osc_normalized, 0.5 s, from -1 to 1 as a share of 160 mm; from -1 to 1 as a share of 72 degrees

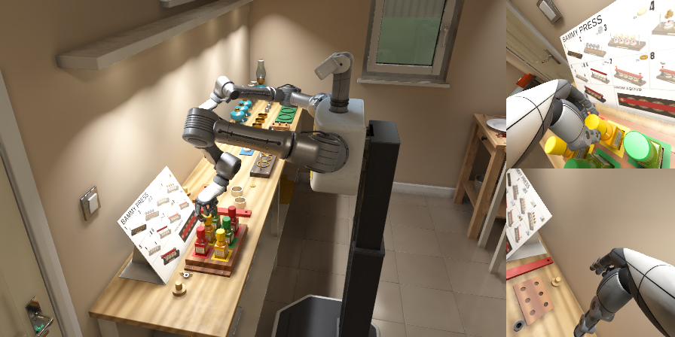R 682 -335 1163, 0 0 -100, 88 48 0, 104, tips 9 -10 133, 25 112 135, 6 113 135, -11 113 131. L 525 142 997, 0 0 -100, -63 -78 0, 23, tips 15 -28 134, 27 -67 136, 6 -68 135, -11 -47 60. Base. Camera 61 1365 1915, 19 -86 -48, -98 -22 0

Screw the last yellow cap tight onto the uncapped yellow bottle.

[0.000, 0.000, 0.000, 0.000, 0.000, 0.000, -1.00, 0.000, 0.000, 0.000, 0.000, 0.000, 0.000, 0.000, 0.000, 0.000, 0.000, 0.000, 0.000, -0.003, -0.015, -0.006, -0.005, 0.004, -0.803, 0.84, 0.000, 0.000, 0.000, 0.000, 0.000, 0.000, 0.000, 0.000, 0.000, 0.000, 0.000, 0.000, 0.000, 0.000, 0.000]
